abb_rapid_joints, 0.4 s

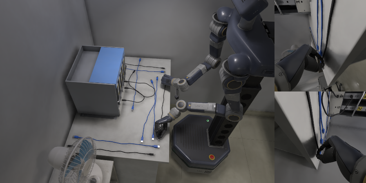R joints -34 -4 -12 80 -63 -87 39, 367 -187 18, -2 -81 -59, 100 -4 2, 0, tips 15 37 124, 16 58 126, 6 44 67, -10 40 59, -21 39 54. L joints 3 -16 -13 89 -72 -51 24, 394 304 18, 6 81 -59, -100 7 -2, 0, tips 15 -36 125, 16 -57 126, 7 -44 68, -10 -40 59, -21 -40 53. Torso joints 630. Base. Camera 437 957 1234, 9 -63 -77, -99 -12 -2
T_ROB_R: MoveAbsJ [-33.7,-4.1,-11.6,80.3,-63.3,-87.5,38.9], vmax, fine, tool0;
T_ROB_R: g_MoveTo 0.0;
T_ROB_R: Set_thumb [14.9,37.1,124.2];
T_ROB_R: Set_index [16.1,58.5,126.5];
T_ROB_R: Set_middle [6.4,44.1,66.9];
T_ROB_R: Set_ring [-9.6,39.7,59.2];
T_ROB_R: Set_little [-21.0,39.2,53.8];
T_ROB_L: MoveAbsJ [2.7,-15.9,-13.5,88.8,-71.9,-51.1,24.1], vmax, fine, tool0;
T_ROB_L: g_MoveTo 0.0;
T_ROB_L: Set_thumb [14.8,-35.6,124.5];
T_ROB_L: Set_index [16.4,-56.9,126.0];
T_ROB_L: Set_middle [6.7,-44.1,67.6];
T_ROB_L: Set_ring [-9.7,-39.8,59.4];
T_ROB_L: Set_little [-21.3,-40.1,53.5];
Set_torso [630.0];
Set_base [0.0,0.0,0.0];

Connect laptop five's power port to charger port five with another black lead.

T_ROB_R: MoveAbsJ [-33.5,-4.5,-11.5,83.4,-63.3,-88.5,36.4], vmax, fine, tool0;
T_ROB_R: Set_thumb [14.8,43.6,122.7];
T_ROB_R: Set_index [17.0,50.3,124.4];
T_ROB_R: Set_middle [6.5,44.7,65.8];
T_ROB_R: Set_ring [-10.5,41.9,58.4];
T_ROB_R: Set_little [-21.0,40.2,52.3];
T_ROB_L: MoveAbsJ [2.8,-16.3,-13.6,91.8,-70.0,-52.1,21.0], vmax, fine, tool0;
T_ROB_L: Set_thumb [15.8,-42.1,122.5];
T_ROB_L: Set_index [17.4,-49.5,124.0];
T_ROB_L: Set_middle [6.7,-44.1,65.2];
T_ROB_L: Set_ring [-10.2,-41.7,57.7];
T_ROB_L: Set_little [-21.4,-40.4,53.4];
Set_base [0.0,-0.1,0.0];
